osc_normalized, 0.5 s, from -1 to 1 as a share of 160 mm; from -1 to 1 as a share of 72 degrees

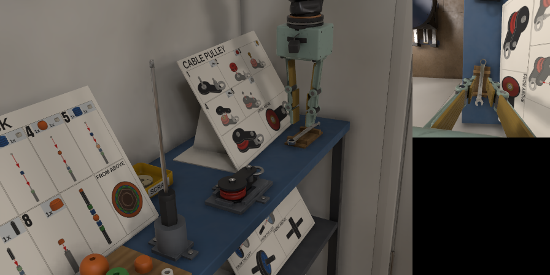R 715 -566 76, 2 -1 -100, 100 -8 2, 32. Camera 272 506 495, 54 -75 -38, -83 -56 -7

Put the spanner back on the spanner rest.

[-0.111, 0.000, 0.137, -0.013, -0.138, -0.292, 0.38]
